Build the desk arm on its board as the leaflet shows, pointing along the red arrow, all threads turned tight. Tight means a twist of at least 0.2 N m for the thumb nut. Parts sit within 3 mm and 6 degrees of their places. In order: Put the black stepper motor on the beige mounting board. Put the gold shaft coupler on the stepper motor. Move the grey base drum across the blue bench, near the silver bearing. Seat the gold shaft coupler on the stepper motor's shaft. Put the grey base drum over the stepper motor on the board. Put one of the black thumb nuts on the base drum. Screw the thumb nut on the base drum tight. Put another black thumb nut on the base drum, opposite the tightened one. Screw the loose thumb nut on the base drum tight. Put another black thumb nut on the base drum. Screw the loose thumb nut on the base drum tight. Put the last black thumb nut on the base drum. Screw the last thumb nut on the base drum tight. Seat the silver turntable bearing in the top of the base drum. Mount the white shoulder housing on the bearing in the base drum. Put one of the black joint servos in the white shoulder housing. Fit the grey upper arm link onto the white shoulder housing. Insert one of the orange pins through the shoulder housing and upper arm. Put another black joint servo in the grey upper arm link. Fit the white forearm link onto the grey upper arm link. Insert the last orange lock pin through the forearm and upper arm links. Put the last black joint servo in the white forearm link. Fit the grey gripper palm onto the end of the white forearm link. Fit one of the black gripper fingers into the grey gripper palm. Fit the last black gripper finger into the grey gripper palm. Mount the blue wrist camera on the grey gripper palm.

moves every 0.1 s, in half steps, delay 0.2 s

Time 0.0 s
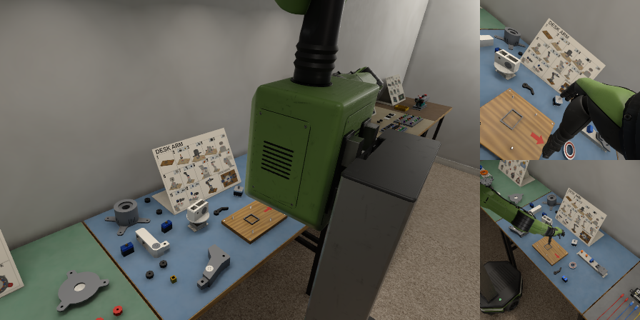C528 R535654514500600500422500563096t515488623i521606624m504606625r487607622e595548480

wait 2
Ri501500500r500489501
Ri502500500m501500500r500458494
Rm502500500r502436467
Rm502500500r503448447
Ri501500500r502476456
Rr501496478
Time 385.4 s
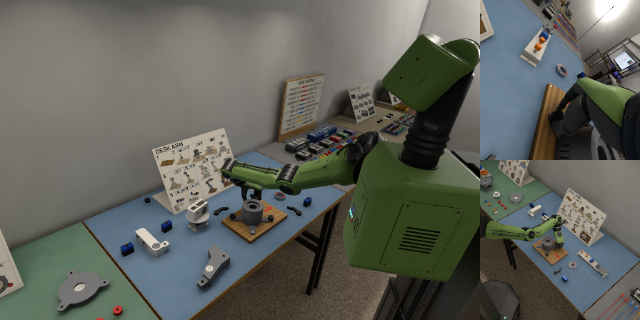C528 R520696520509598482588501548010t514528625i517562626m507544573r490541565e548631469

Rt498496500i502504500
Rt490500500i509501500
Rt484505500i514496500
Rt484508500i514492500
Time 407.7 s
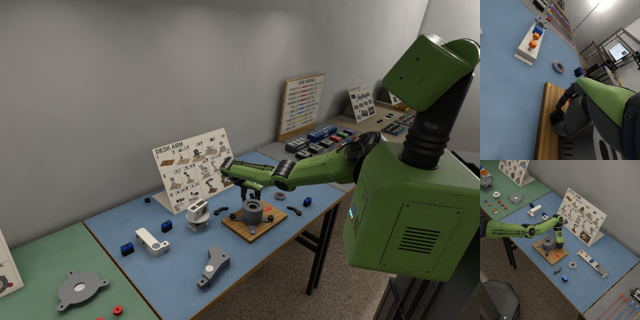C528 R519696520507598481592501539015t506526624i523568626m506545569r490542562e544627469

Rt508512499i494488497
Rt510512498i493488496
Rt511508499i495491497
Ri495492497
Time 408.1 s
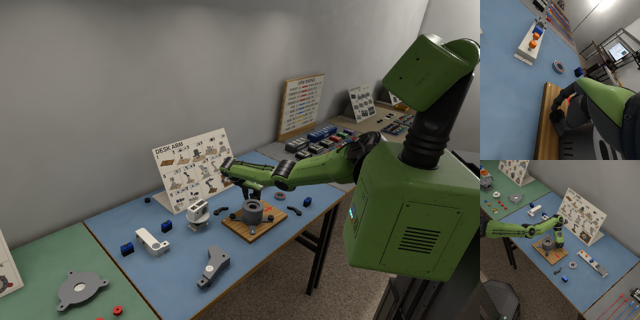C528 R519696520507598481592501539002t501535625i529559625m506545569r490542562e544627469

Rt511508499i494492497
Rt512508498i494492497
Rt512509497i493491496
Rt513510496i494490496
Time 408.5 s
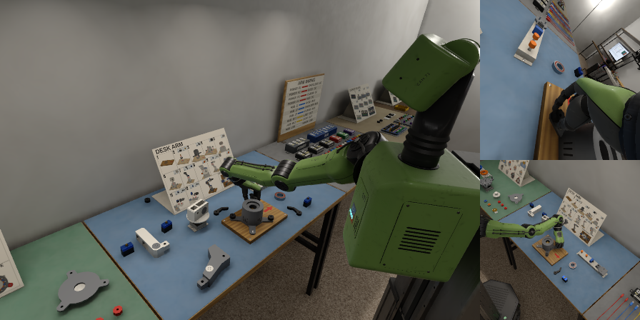C528 R519696520507598481592501539004t503534625i526560626m506545569r490542562e544627469

Rt512511496i494489496
Rt511513496
hold
Rt503498500i498502500
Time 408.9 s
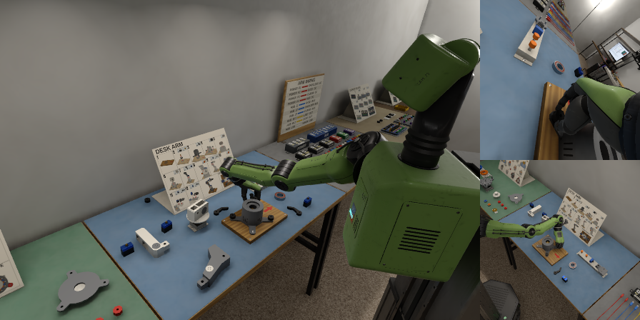C528 R519696520507598481592501539010t510530624i519564626m506545569r490542562e544627469

Rt502495500i499504500
Rt500495500i500504500
Rt495498500i506502500
Rt488502500i511498500
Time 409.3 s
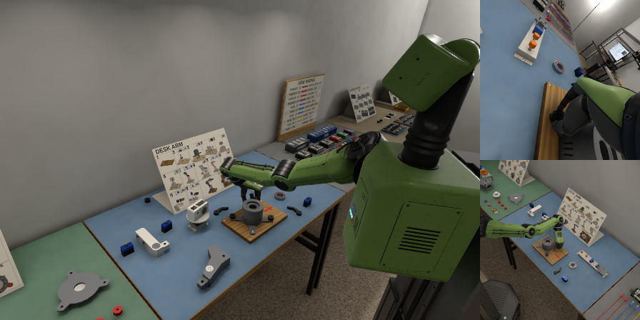C528 R519696520507598481592501539013t514528624i515567626m506545569r490542562e544627469

Rt485507500i514494500
Rt489508500i510492499
Rt498510500i503491499
Rt506512499i496489497
